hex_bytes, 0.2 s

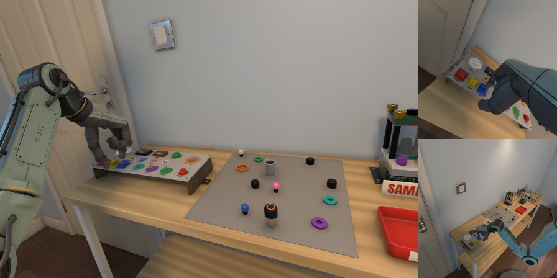R -308 246 590, 0 100 -1, 41 1 91, 23, tips 20 27 149, 20 85 150, 8 53 86, -13 49 79. Camera 333, -4 35 93, 99 12 0

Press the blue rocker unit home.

8037D389D7DB8057FFCE28008008008008008008037FF814800800800
